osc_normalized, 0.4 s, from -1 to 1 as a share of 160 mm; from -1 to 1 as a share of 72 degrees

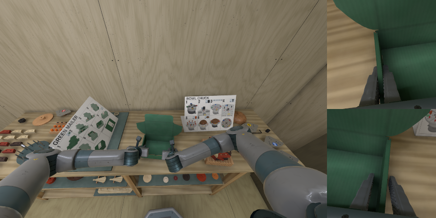R 514 -112 27, 63 -12 -77, -19 -98 0, 34. L 560 97 30, 63 -12 -77, -19 -98 0, 9. Base. Camera 139 -8 773, 74 -8 -67, -10 -99 0

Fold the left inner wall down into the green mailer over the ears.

[-0.137, 0.015, 0.267, 0.012, 0.054, 0.000, 0.47, 0.000, 0.000, 0.000, -0.001, -0.006, 0.000, 0.87, 0.000, 0.000, 0.000]
